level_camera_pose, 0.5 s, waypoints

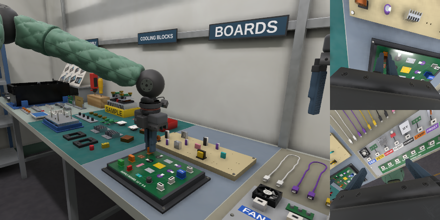R 296 77 307, 0 100 0, 49 0 -87, 110. L -43 278 637, 0 100 0, 72 0 -70, 9. Camera 308, 0 23 97, 100 -1 0
R574519327500600500549500413110 L489570409500600500572500430009

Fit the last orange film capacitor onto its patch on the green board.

L489571409500600500572500430019
